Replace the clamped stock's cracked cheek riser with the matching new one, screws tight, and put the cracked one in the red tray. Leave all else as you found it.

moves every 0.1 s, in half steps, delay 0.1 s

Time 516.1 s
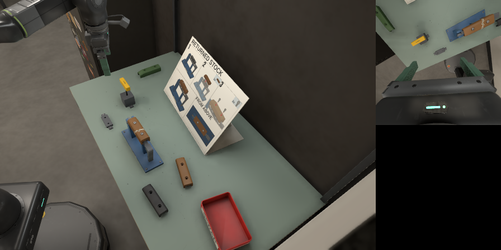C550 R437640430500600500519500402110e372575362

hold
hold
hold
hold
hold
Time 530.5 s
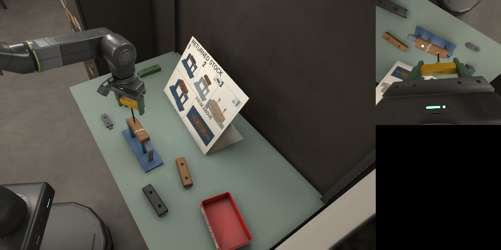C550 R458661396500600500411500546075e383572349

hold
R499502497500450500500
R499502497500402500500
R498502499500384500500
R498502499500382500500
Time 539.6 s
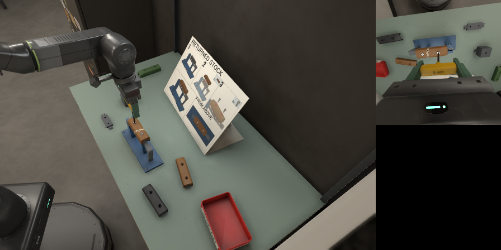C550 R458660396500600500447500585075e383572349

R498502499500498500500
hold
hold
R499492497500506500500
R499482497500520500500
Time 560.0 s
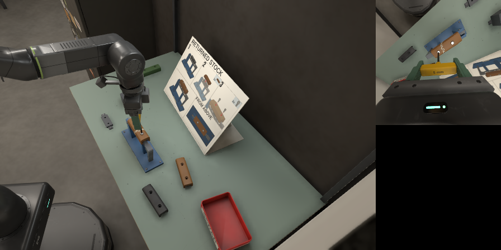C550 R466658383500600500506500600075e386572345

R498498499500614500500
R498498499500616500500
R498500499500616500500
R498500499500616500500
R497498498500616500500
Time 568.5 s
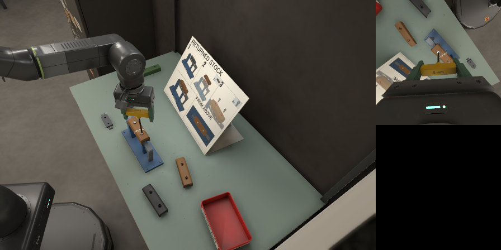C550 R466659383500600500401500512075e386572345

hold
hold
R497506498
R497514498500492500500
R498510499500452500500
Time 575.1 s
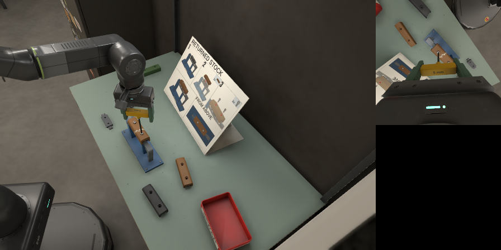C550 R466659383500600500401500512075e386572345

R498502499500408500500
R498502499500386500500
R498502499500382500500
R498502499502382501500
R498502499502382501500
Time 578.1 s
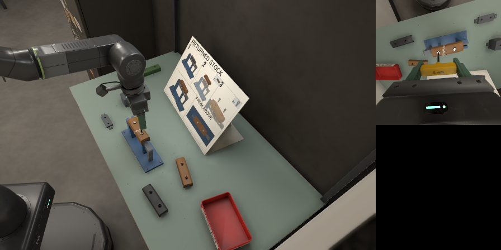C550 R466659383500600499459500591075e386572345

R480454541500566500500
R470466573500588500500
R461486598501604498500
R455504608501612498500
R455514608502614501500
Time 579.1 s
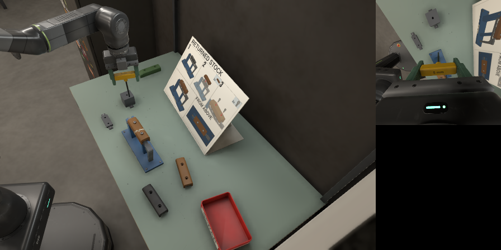C550 R447659431500600499599500516075e383578365

R461552595502614501500
R463562588502612501500
R469570575500606500500
R479568546501580498500
R491554518503548499500
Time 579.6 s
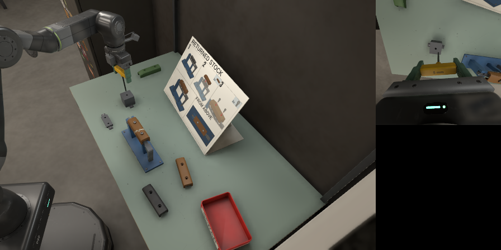C550 R438676454500600499566499425075e384589383

R497528501503522499500
R499508497
R499500497500500500500
R499498497
hold
hold
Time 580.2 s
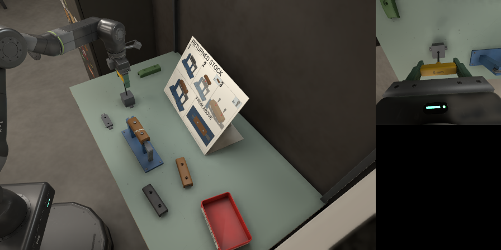C550 R437682455500600500554500416075e384592386

R498502499
R498506499
R498510499
R499510497
hold
hold
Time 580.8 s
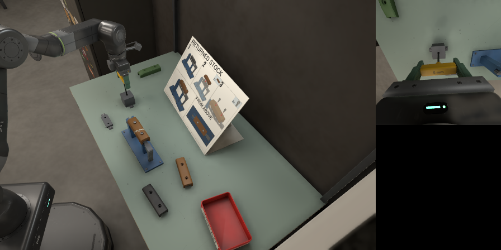C550 R437684456500600500554500416075e385593386

hold
R498516499
R498534499
R498542499
R498536496
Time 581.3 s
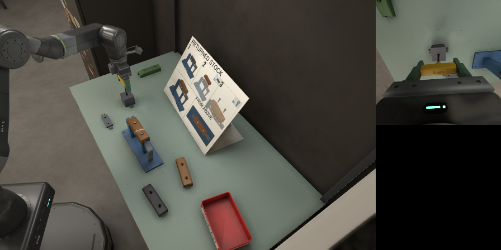C550 R437689456500600500554500416075e385594388

R498524496
R499512497
R498504499
hold
hold
hold
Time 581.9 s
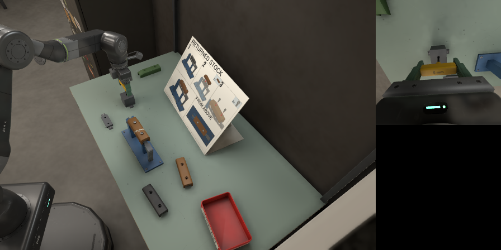C550 R437694455500600500554500416075e386596389

R499500497500500500523
hold
hold
hold
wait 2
R498484499
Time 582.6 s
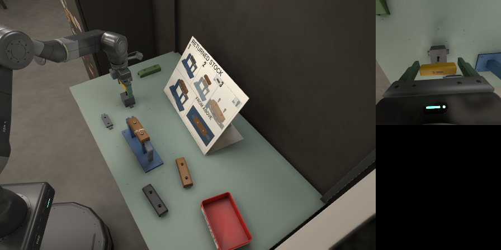C550 R437695455500600500554500416098e386596389

R498460499
R498444499
R499442497
R499458497
R499480497
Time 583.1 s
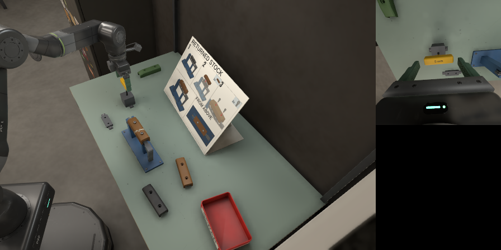C550 R437683455500600500554500416098e385593386

hold
hold
R507492476500530500460
R516486451500562500460
R522480429502584501460
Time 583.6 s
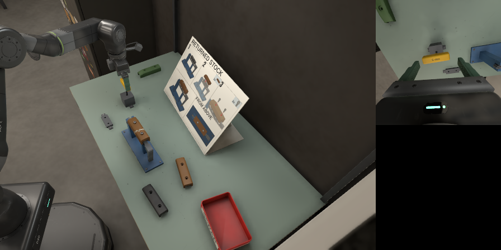C550 R439682452500600499540499409098e385591385

R525480420500598500500
R528478416500604500460
R526480415500606500460
R527480413500606500464
R527482413498606499500
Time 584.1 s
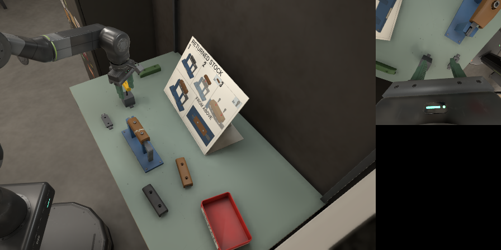C550 R446677431500600500450500413058e385582371

R529484414498606499500
R528486416500606500500
R527488413500606500500
R527494413500604500500
R525504420498600499500
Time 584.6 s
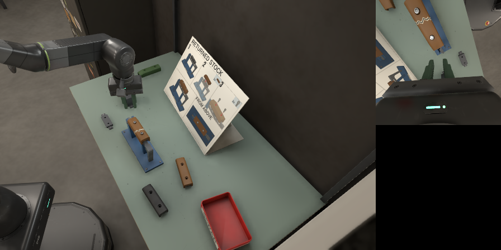C550 R454673408500600500400500495022e386576358

R522514429498592499500
R513526456500562500500
R503532483500528500500
R499524497
R498508499498502499500
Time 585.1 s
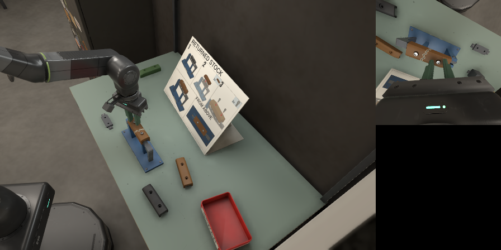C550 R458679396500600500414500550022e388575354

hold
hold
hold
R499498497502500501478
hold
hold
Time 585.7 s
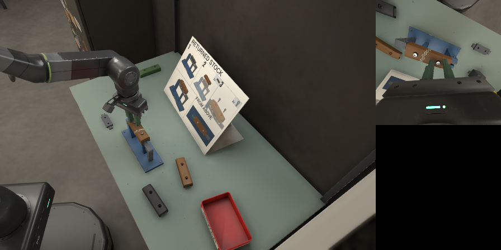C550 R458680396499600500414500551022e388576354

hold
hold
hold
R498498499500474500500
R498498499500430500500
R498498499501400498500
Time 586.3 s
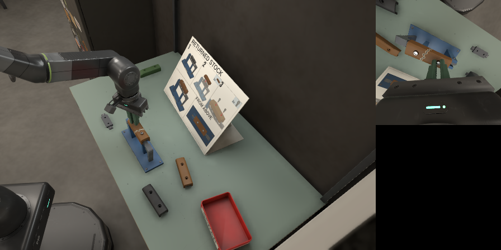C550 R458680396499600500407499537008e389576354

R498498499501392498500
R498498499500390500500
R498498499500390500500
R498498499500390500500
R497498498500390500500
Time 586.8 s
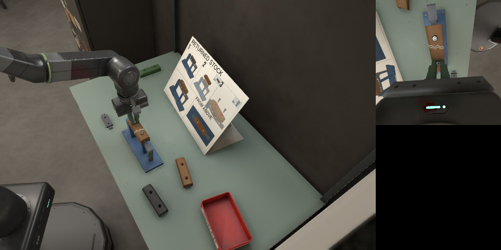C550 R458680396500600500420500441008e388576354

R497498498500390500500
R497498498500390500500
R497498498500390500500
R497498498499390502500
R497498498499388502500
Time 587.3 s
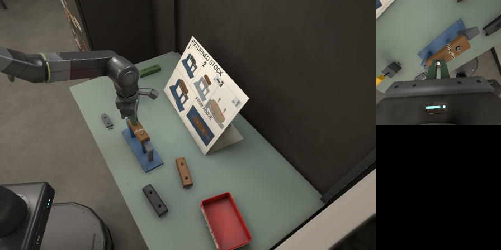C550 R458680396501600500510500401008e388575354

R497498498500388500500
R497498498500390500500
R497498498499390502500
R498498496499390502500
R498498496500390500500
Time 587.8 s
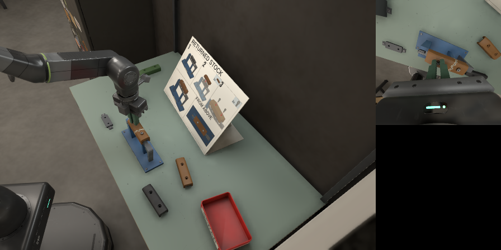C550 R458680396500600500591500459008e388575354

R498498496500390500500
R498498499500390500500
R498498499500390500500
R498498499500390500500
R499498497500390500500
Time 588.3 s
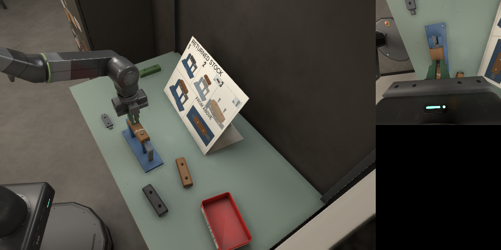C550 R458679396500600500582500557008e388575354

R499498497500390500500
R499498497500390500500
R498498499500388500500
R498498499500388500500
R498498499500390500500
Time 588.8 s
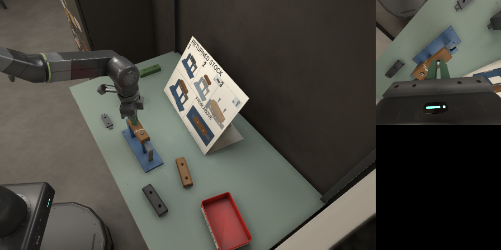C550 R458679396500600500492500600008e388575354

R498498499500416500500
R498498499500458500500
hold
hold
R498498499500500500511
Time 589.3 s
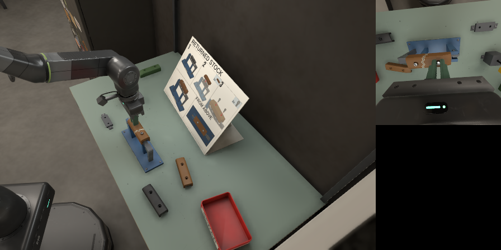C550 R458679396500600500446500584008e388576354

hold
hold
hold
R499498497500508500500
R499498497500550500500
R499498497500592500500
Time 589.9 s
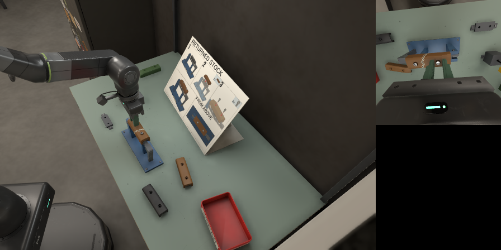C550 R458679396500600499447500585019e388576354

R498498496501612498500
R497498498501616498500
R498498499500616500500
R498500499500616500500
R499500497500616500500
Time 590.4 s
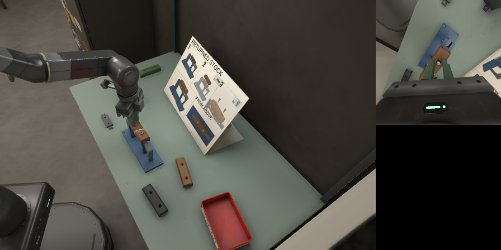C550 R458679396500600500542500591019e388575354

R499498497500616500500
R499498497500616500500
R497498498500616500500
R497498498500616500500
R498498499500616500500
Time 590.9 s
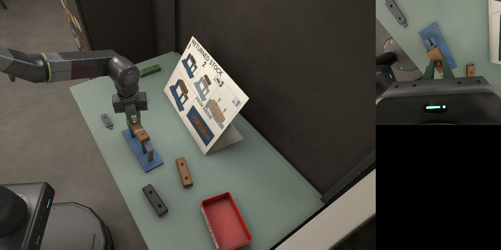C550 R458679396500600500600500505019e388575354

R499500497500616500500
R499500497500616500500
R499498497500616500500
R498498499500616500500
R497498498500616500500
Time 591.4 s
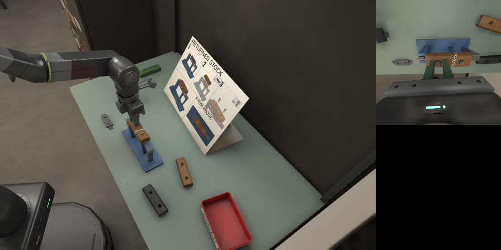C550 R458679396500600500550500414019e388576354

R497498498501616498500
R499498497501616498500
R499498497500616500500
R499500497500616500500
R498500499500616500500
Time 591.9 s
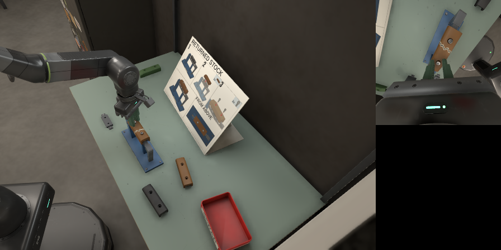C550 R458679396500600500446500416019e388575354

R498498499500616500500
R498498499500608500500
R498498496500568500500
R498498496501524498500
hold
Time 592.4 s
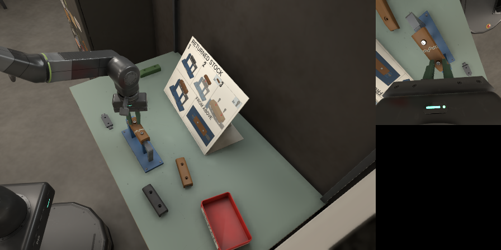C550 R458680396499600499400499494019e389576354

R498498499
R498498499500500500481
hold
hold
hold
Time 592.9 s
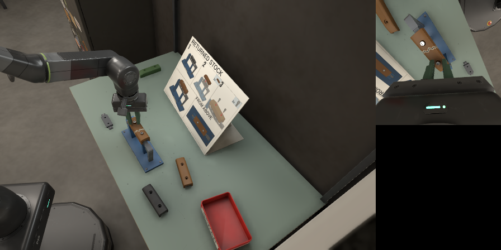C550 R457680396500600500400500496016e388575354

hold
hold
R498498499500492500500
R499498497500452500500
R498498496500408500500
R499498497500388500500
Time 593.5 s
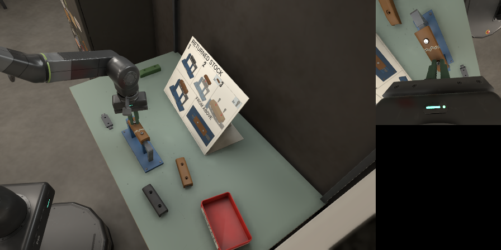C550 R458679396500600500404500471008e388575354

R499498497500384500500
R499498497500384500500
R499498497500384500500
R498498499500384500500
R498498499500384500500
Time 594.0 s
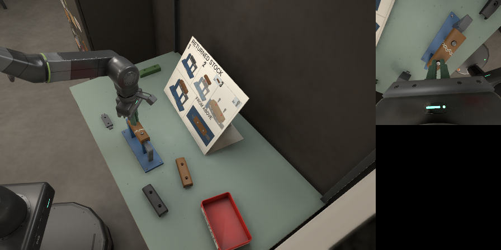C550 R458679396500600500481500402008e388575354

R498498499500384500500
R498498499500384500500
R498498499500384500500
R498498499500384500500
R498498499500384500500
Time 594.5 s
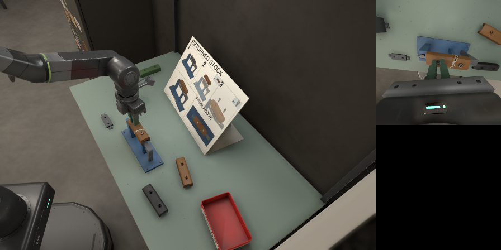C550 R458679396500600500578500438008e388575354

R498498499500384500500
R498496499501384498500
R498496499501384498500
R497496498500384500500
R497494498500384500500
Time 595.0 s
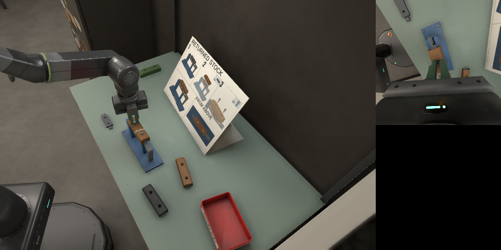C550 R458679396500600500591500541008e388575354

R497494498500384500500
R497492498500384500500
R497492498500384500500
R497494498502392501500
R499500497502432501500
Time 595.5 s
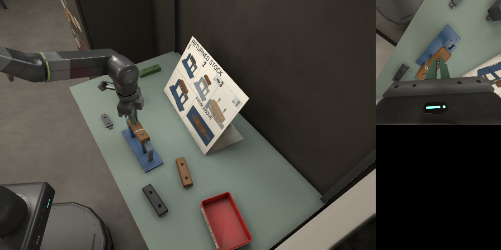C550 R457678396500600500507500600008e388575354

R499500497500476500500
hold
R497498498500500500500
R497494498500502500500
R495474497500512500500
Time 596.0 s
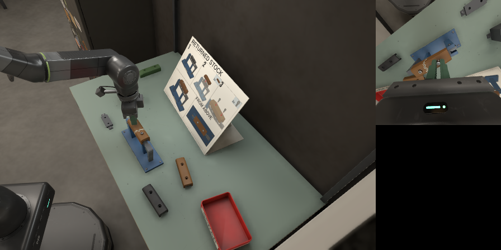C550 R457679396500600500487500599008e388575354

R485456498500528500500
R454464498500560500500
R425486501500590500500
R413508508500602500500
R418520516500606500500
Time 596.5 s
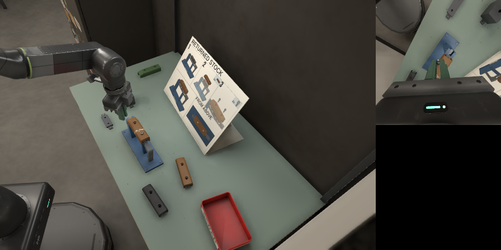C550 R446672396500600500538500592008e380571349

R425530527500606500500
R431536537500606500500
R441542546502608501500
R452546553502608501500
R463550557502606501500
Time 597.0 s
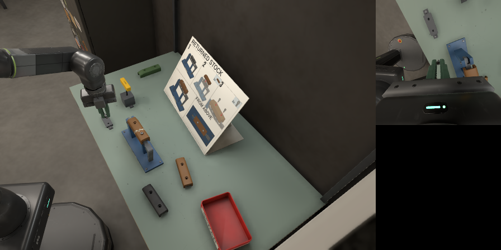C550 R428682406500600500598500517008e373570352

R469556558500606500500
R477562554500608500500
R483566543503604499500
R491562527503580499500
R495552511502554501500
